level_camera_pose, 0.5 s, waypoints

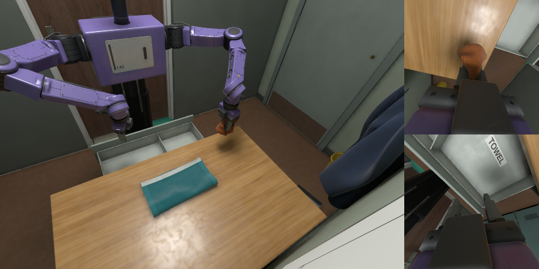R -313 700 666, -9 97 21, -1 21 -98, 55. L 167 649 700, 0 100 0, -59 0 81, 18. Base. Camera 1597, 6 71 70, 100 -8 0
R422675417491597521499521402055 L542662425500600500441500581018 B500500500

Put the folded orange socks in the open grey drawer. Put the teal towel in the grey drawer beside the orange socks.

R417666381500600500450500413055 L505669443500600500450500587009
